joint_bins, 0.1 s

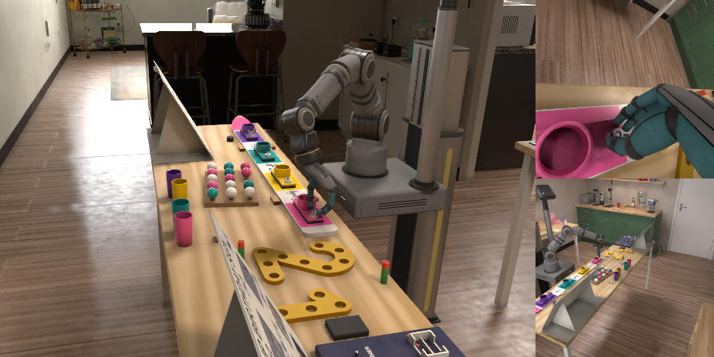R joints -48 34 -7 79 29 69 -100, 360 356 51, 16 -19 -97, -63 73 -25, 18, tips 13 24 104, 18 54 106, 3 55 105. Torso joints 430. Base. Camera 800 1472 589, -25 -90 -36, -96 26 2

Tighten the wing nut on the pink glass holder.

121 117 121 146 136 105 155 55 128 128 128 128 128 128 128 128 128 128 128 128 128
